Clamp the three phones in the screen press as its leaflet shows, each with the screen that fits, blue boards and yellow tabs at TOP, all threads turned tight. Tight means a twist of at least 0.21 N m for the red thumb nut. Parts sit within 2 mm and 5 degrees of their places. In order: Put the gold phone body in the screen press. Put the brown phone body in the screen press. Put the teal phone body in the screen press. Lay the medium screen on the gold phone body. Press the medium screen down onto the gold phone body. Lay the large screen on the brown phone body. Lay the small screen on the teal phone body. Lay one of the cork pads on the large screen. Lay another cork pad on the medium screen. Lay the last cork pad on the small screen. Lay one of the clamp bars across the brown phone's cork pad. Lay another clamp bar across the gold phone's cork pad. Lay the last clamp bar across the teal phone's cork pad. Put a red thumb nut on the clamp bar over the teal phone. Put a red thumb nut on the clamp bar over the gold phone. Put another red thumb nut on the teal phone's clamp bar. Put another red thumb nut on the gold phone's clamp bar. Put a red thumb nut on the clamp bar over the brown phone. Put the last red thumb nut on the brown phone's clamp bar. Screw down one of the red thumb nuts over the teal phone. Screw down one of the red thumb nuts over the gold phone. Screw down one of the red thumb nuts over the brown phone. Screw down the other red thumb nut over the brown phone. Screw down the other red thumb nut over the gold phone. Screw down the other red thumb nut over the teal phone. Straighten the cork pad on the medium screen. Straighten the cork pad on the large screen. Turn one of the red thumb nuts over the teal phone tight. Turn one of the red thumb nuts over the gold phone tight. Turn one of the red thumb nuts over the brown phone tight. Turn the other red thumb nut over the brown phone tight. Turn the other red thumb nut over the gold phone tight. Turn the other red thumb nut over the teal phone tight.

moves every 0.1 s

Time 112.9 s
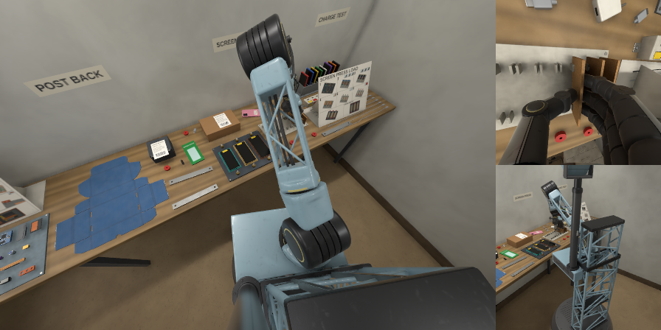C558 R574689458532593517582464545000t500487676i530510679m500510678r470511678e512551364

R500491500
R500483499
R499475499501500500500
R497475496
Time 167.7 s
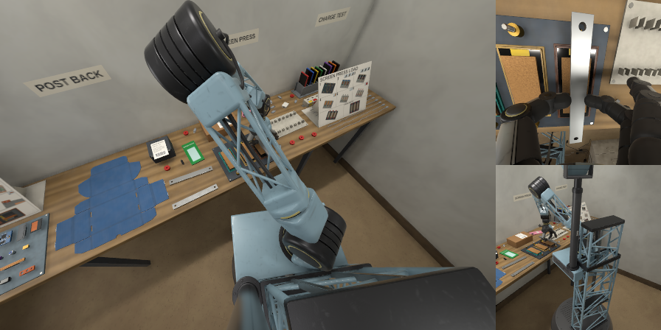C558 R519687405510599504587489548020t500476657i530595677m500520660r470595676e477538326

R500499500
hold
R501499500
hold
hold
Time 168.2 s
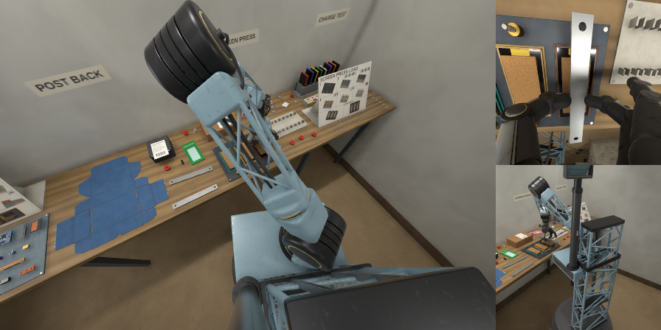C558 R520687405509599504587490548020t500476657i530595677m500520660r470595676e477537326

R500503499503500498500
R499506498505500496500
R499507498
R500506500
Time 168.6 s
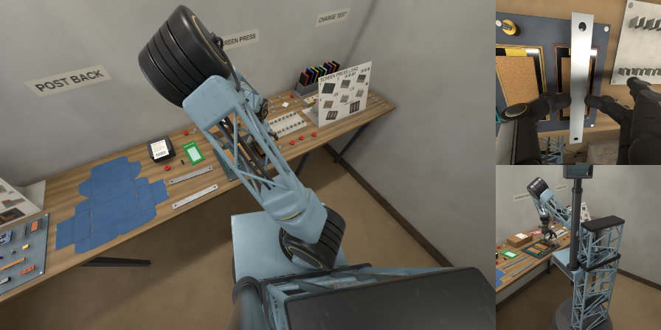C558 R520690404513599509587484547021t500476657i530595677m500520660r470595676e475538325

hold
Rt500508496m500488495
Rt500509495m500486494
Rt500510495
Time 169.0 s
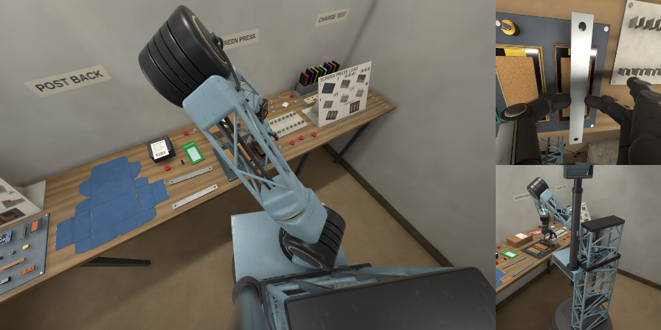C558 R519690404513599509587484547021t500476657i530595677m500520660r470595676e475538325

hold
R500501500
R500500501
R500501501
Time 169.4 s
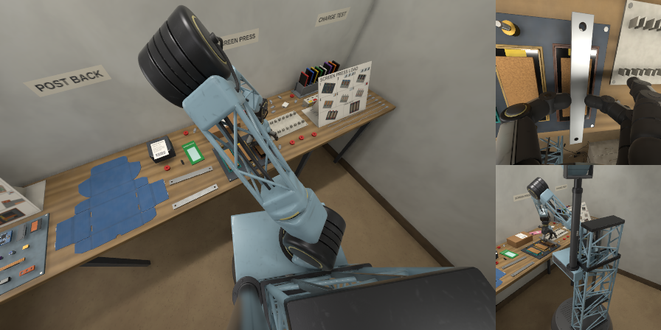C558 R519690405513599509587484547021t500476657i530595677m500520660r470595676e475538324

R500502501
R500503500
Rt500508496
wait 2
R500501499
R501500499
R502501499
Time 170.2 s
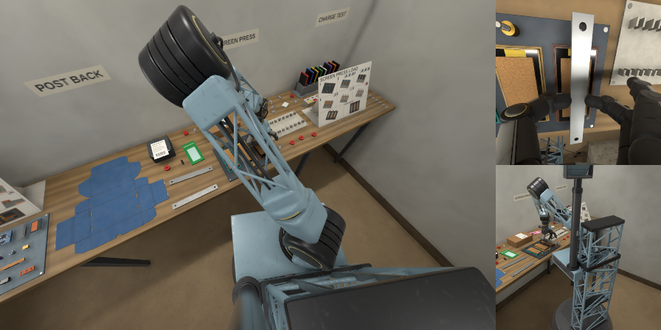C558 R520690405513599509587484547021t500476657i530595677m500520660r470595676e475538325

R501502499
R501503500
hold
R500502500
hold
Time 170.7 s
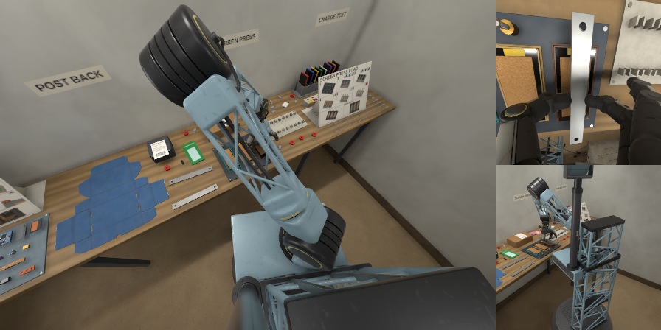C558 R520690405513599509587484547021t500477656i530595677m500521660r470595676e475538325

hold
R500501499
R500500498
R500501498
R500502499
R500501500
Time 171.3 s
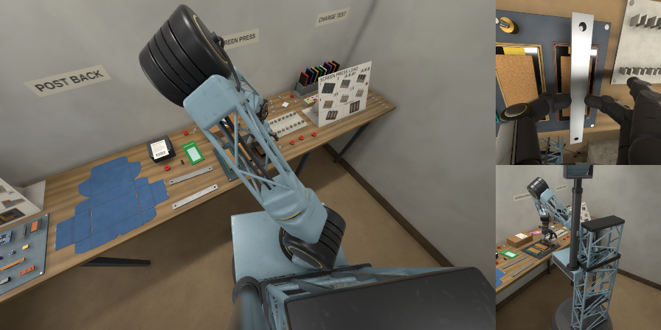C558 R520690404513599509587484547021t500476657i530595677m500520661r470595676e475538325

Rm500487493
Rt500507496
Rt500507497m500488494
R500501500
R500505500
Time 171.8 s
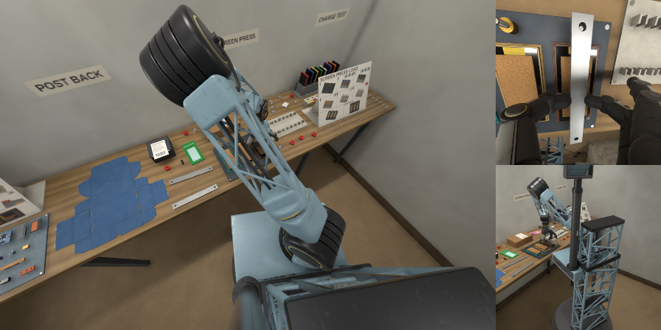C558 R520691404513599509587484547020t500476657i530595677m500520661r470595676e475539325

R500509500
R500509500
R500507500t500505498m500491496
R500504500t500502499m500497499
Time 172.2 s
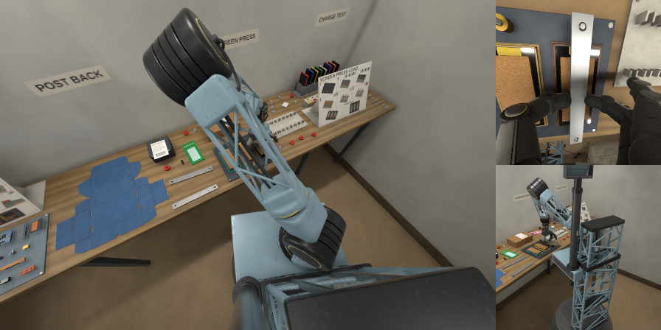C558 R520694404513599509587484547021t500476657i530595677m500520660r470595676e475540327

Rt500499500m500500501
R500504500500500499500m500501500
Rt500499501m500501501
Rt500498500m500502500
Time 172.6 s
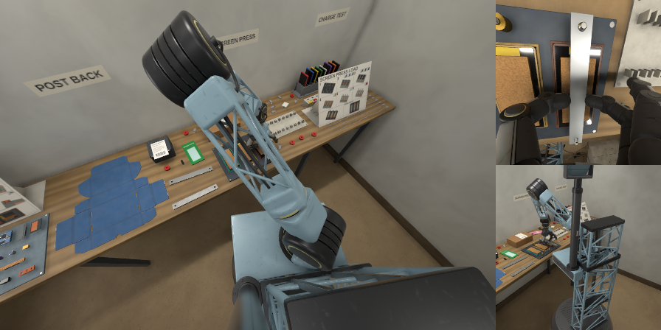C558 R520694404514599509587483547023t500475657i530595677m500521660r470595676e475541327

Rt500496500m500504500
Rt500493500i500510495m500508500r500510495
Rt500493502i500517491m500506500r500516491
Rt500493502i500521487m500503500r500517490
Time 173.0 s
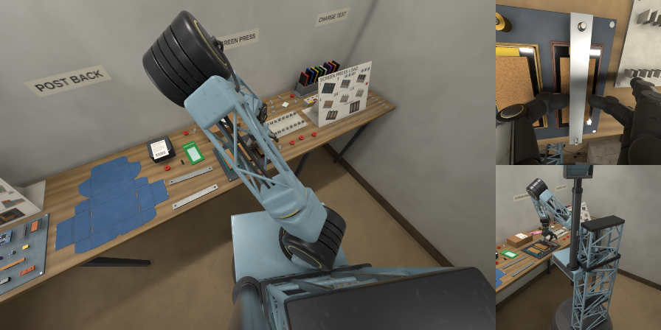C558 R520694404514599509587484547033t500471657i530603672m500528660r470603672e475541327

Ri500518487r500515490
Ri500512491r500512492
Ri500508493r500509493
Ri500505496r500507494
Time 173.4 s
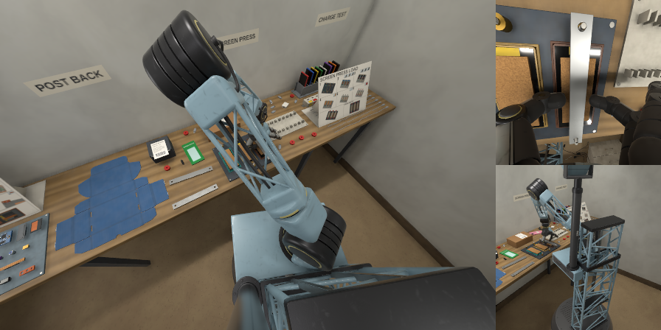C558 R520694404514599509587484547038t500467657i530623659m500528660r470620661e475541327

hold
Rt500500502i500504496
Ri500502498
Rt500501502
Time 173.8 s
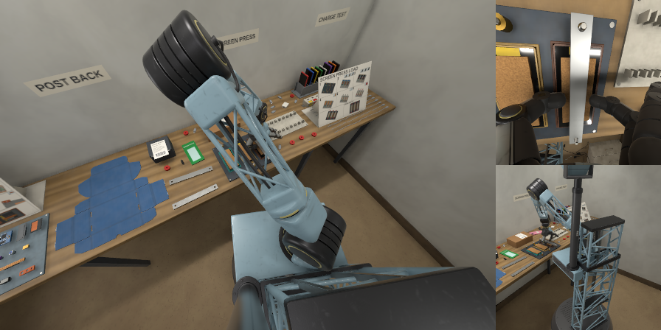C558 R520694404514599509587484547037t500467658i530622659m500528660r470624657e475541327

Rt500501501i500503497r500501500
hold
Rt500501501
R501500500
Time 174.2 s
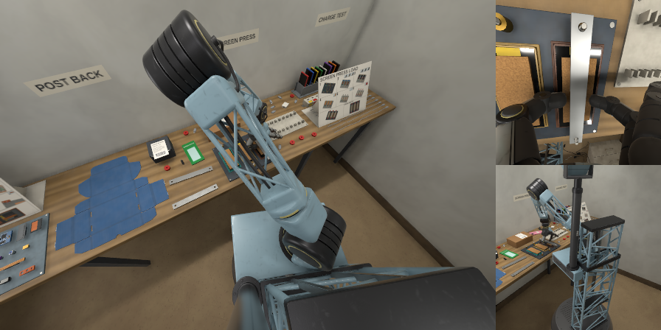C558 R520694404514599509587484547036t500469658i530622659m500528660r470625657e475540327

R501488500500499500500
R499475499500498500500t500501500e500488483
R489468493500494500500t500501499e500482472
R476470487500488500500e502479466
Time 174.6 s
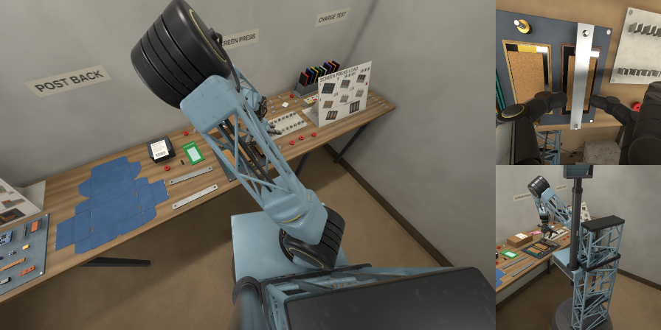C558 R516684402513599510583484553035t500469659i530622659m500528660r470625657e476535320

R464481481499483500500
R455493477499480500500
R451500475499479499500
R451500475499479500500
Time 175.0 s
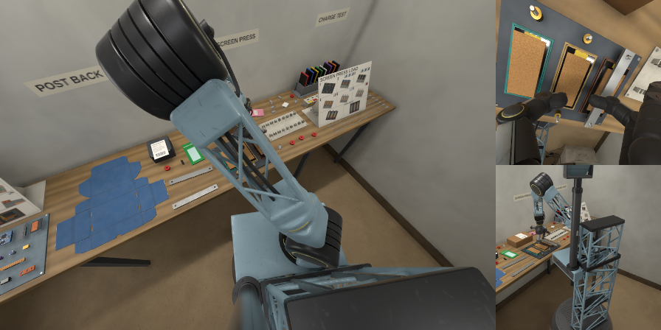C558 R497681392510599512563484576035t500470658i530622659m500528660r470625657e476528306

R451500475499479500500e498493476
R452500476499479500500e497494477
R451500475499479500500e499495480
R452500475498480501500t500499500m500501500e500495482
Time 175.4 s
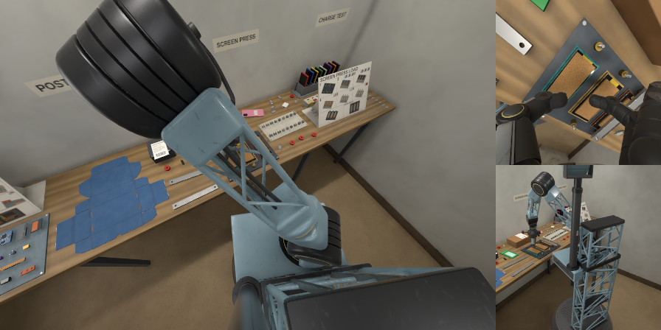C558 R475681382506599514536485592035t500470658i530622659m500528660r470625657e475526296

R452500475498480501500
R451500475499479501500
R452500475499479500500
R453500476499479500500
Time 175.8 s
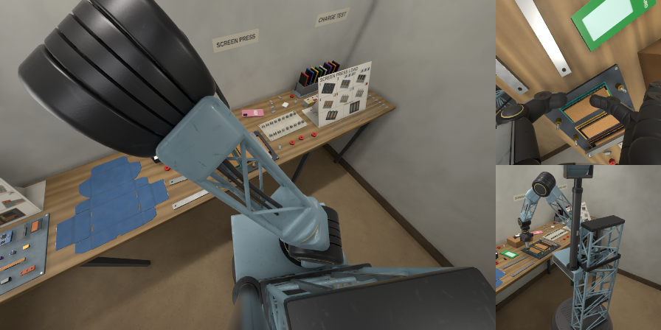C558 R454681371502599513505487599037t500469658i530622659m500529661r470625657e474525288

R451500476499480501500
R451500475499480501500e495502490
R452500475499479501500e493504490
R454502476499480500500
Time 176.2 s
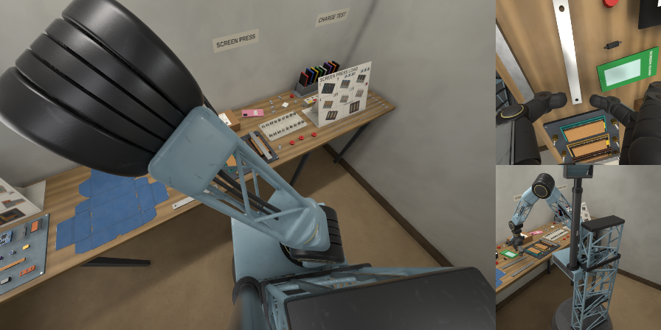C558 R432681360498599512474488596037t500469658i530622659m500529661r470625657e471526283

R463507482499484500500
R473512487499488501500
R486510493499494501500
hold
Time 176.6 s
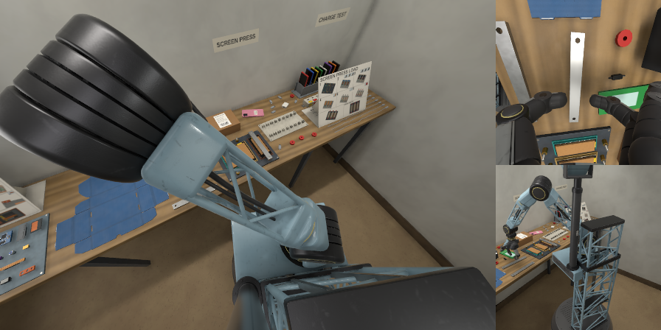C558 R422685355497599510460489591037t500469658i530622659m500529661r470625657e467529283

R501500500
R501500501500500501500
hold
hold
hold
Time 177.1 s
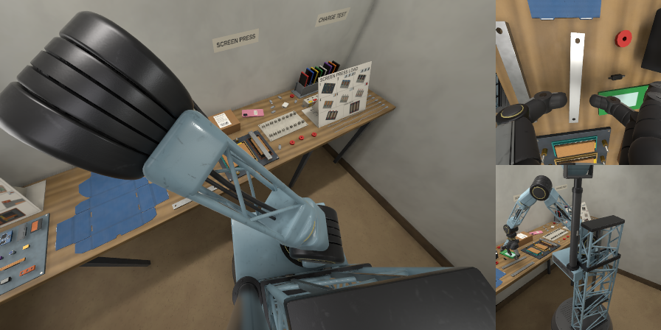C558 R422685355496599510460489591037t500469658i530622659m500529661r470625657e468529284

R503510501
R504520503
R505525504499500500500
R504524503
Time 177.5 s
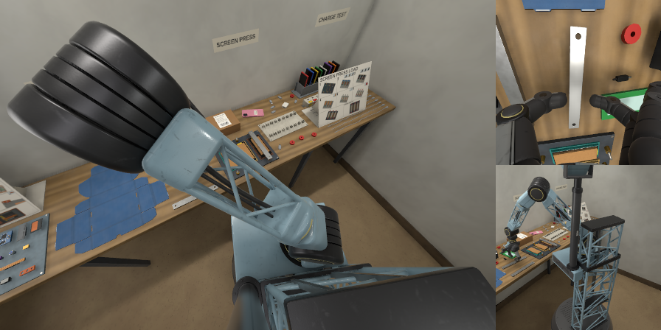C558 R424692356496599510460490591037t500469658i530622659m500529661r470625657e465532288

R503521501
R502517500
R501514500
R501512501
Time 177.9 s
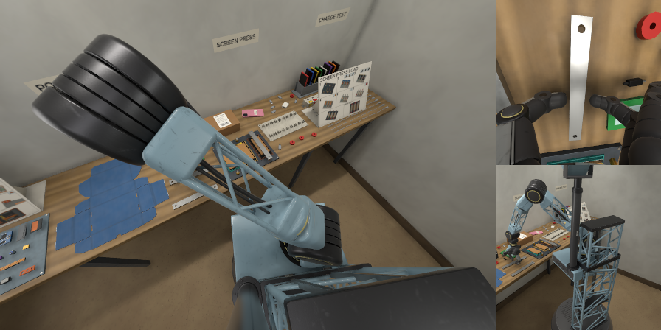C558 R425700356496599509460490591037t500469658i530622659m500529661r470625657e462536293

R500507500
hold
Rt500503501i500502498m500496500
Rt500506501m500492500
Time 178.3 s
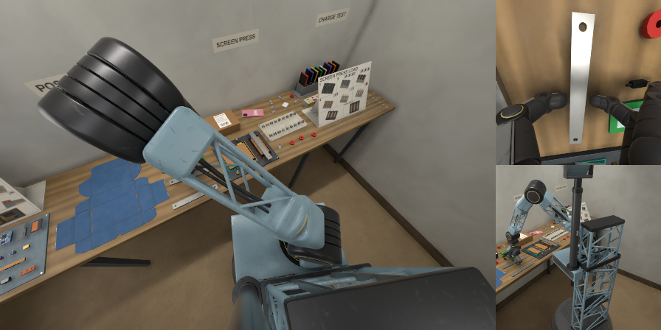C558 R425701356496600509460490591033t500471657i530622660m500527661r470625657e461536294

Rt500509501m500490500
Rt500509501i500503497m500494500
Rt500497501m500499499
Rt500500499i500502498m500491495r500498502
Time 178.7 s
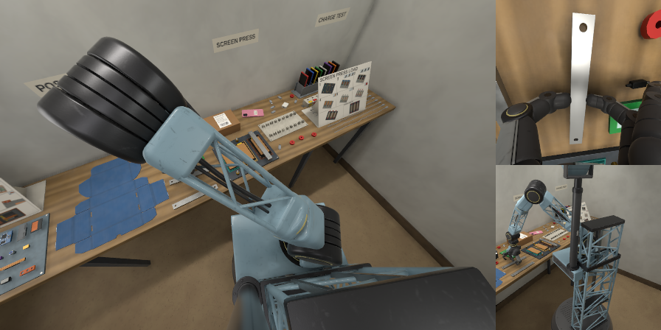C558 R424701356496600509460490591024t500476657i530621660m500523661r470625657e461536294

Rt500504496i500498501m500483490r500494505
Rt500509495i500495504m500479488r500492507
Ri500493505m500482491r500492506
Rt500512495i500494505m500481492r500492506
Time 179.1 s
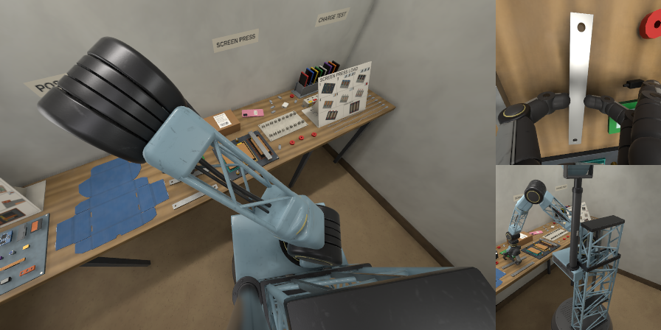C558 R424701357495599510461489591021t500475657i530615665m500519658r470616664e461536294

Ri500494505r500492506
Ri500495504r500492505
Rm500482492r500492505
Rt500511495i500495503m500484492r500493504
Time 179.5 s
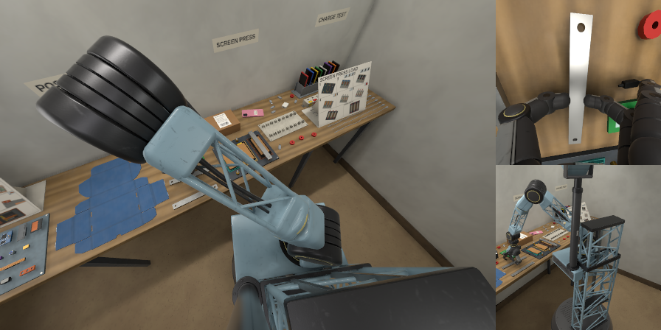C558 R424701357495599510461488591021t500475657i530611668m500519659r470609669e462536293

Rt500510496m500485493r500492505
Ri500496502r500492505
Rt500509496i500493504m500486494r500492505
R501502499i500492505m500487494
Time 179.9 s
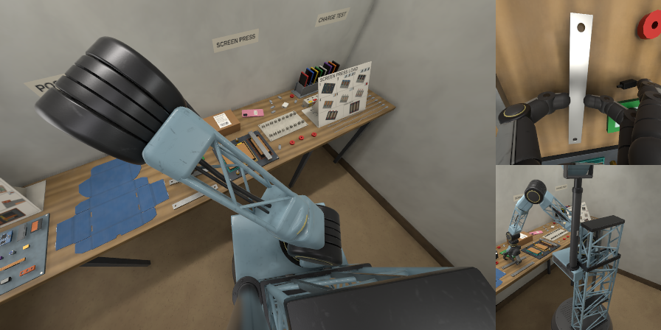C558 R424701357495599511460488591021t500475657i530608670m500519660r470608670e461536293

R501494499i500492505r500493504
R502483499498498499500m500488495
R503466500499494499500t500508496e517482488
R507454503499490500500m500488494r500496502e527474487
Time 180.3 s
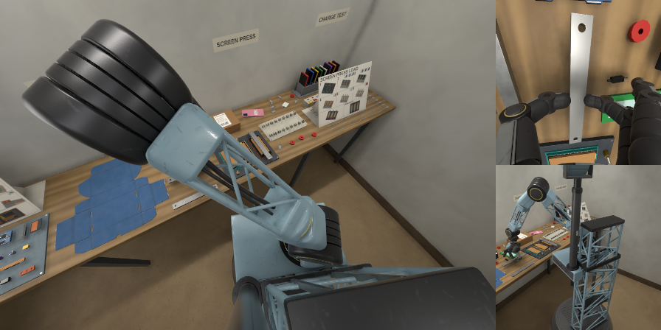C558 R425691357495599510455489588020t500475657i530601674m500519661r470602674e466532290

R521460509499483500500t500507496e535473504
R536474518500476499500m500489494r500497501
R541487521500474499500t500506497r500497501
R539495518499476500500m500490495
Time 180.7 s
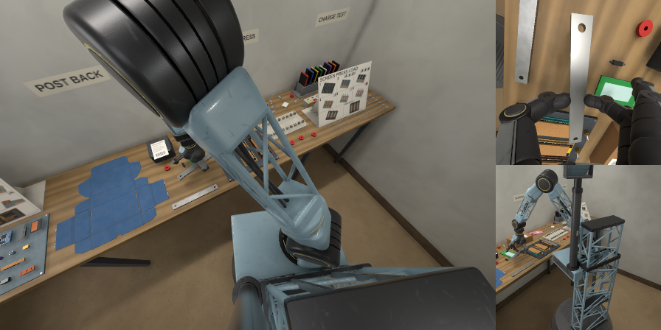C558 R437681362493599508430489571020t500475657i530601674m500519661r470598675e481521296

R536499518500478500500r500497501
R536500518500478500500
R536500517500478499500
R537500518500479499500
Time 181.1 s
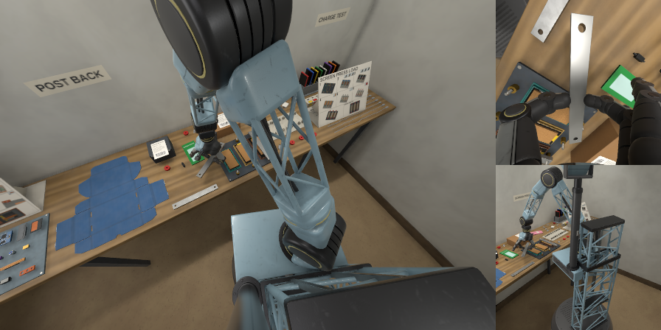C558 R455681371491599504409490540020t500475657i530601674m500519661r470595676e494518308

R536499518499478500500
R537499518499478500500
R538500519500478500500e524499520
R539500519500477500500e524499519
